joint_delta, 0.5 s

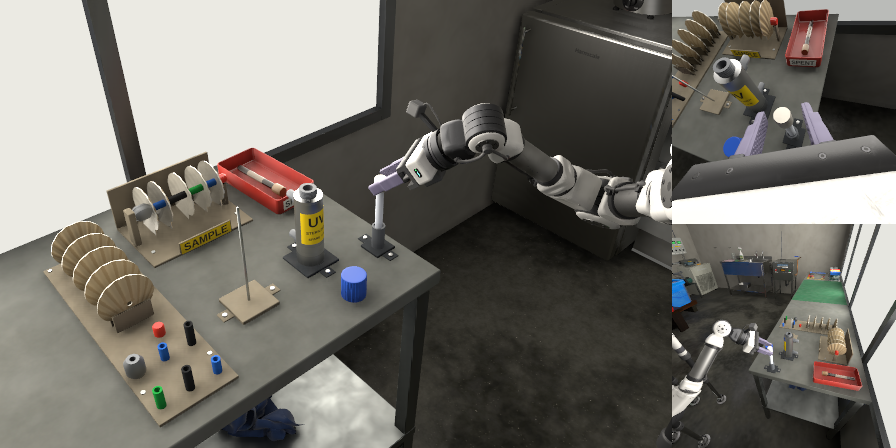R joints 64 50 -73 136 -145 89 36, 743 25 941, 75 15 -64, 19 -98 0, 48. Torso joints 614. Base. Camera 258 874 1572, 46 -66 -60, -82 -57 -1

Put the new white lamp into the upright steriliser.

R499499498500497500501452 B500500500
